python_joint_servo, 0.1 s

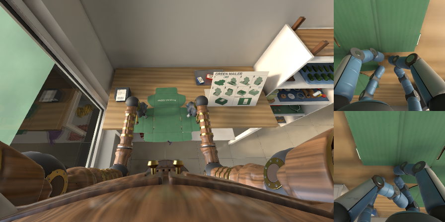R joints 22 -1 -24 97 -1 -82 -44, 598 -226 866, 24 0 -97, 68 71 17, 0, tips 0 34 121, 21 6 175, 0 30 179, -30 0 179. L joints 7 -1 -12 97 -1 -82 -41, 598 206 869, 25 0 -97, -68 71 -18, 20, tips 0 10 177, 27 -4 176, 0 -30 179, -30 0 179. Torso joints 611. Base. Head -1 62. Camera 97 -1 1836, 47 -1 -88, -2 -100 0
right.servo_j([0.389, -0.020, -0.412, 1.690, -0.009, -1.425, -0.769])
right.gripper.move(0.000)
right.move_thumb(0.000, 0.034, 0.121)
right.move_index(0.021, 0.006, 0.175)
right.move_middle(0.000, 0.030, 0.179)
right.move_ring(-0.030, 0.000, 0.179)
left.servo_j([0.128, -0.020, -0.201, 1.697, -0.021, -1.426, -0.715])
left.gripper.move(0.020)
left.move_thumb(0.000, 0.010, 0.177)
left.move_index(0.027, -0.004, 0.176)
left.move_middle(0.000, -0.030, 0.179)
left.move_ring(-0.030, 0.000, 0.179)
torso.move(0.611)
base.move(0.000, 0.000, 0.000)
head.move(-0.016, 1.081)

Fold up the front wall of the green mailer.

right.servo_j([0.387, -0.020, -0.413, 1.683, -0.012, -1.423, -0.767])
right.move_index(0.034, -0.003, 0.181)
right.move_middle(0.000, 0.031, 0.179)
right.move_ring(-0.031, 0.000, 0.179)
left.servo_j([0.127, -0.021, -0.202, 1.685, -0.022, -1.417, -0.712])
left.gripper.move(0.017)
left.move_thumb(0.000, 0.006, 0.178)
left.move_index(0.028, 0.003, 0.178)
head.move(-0.014, 1.081)
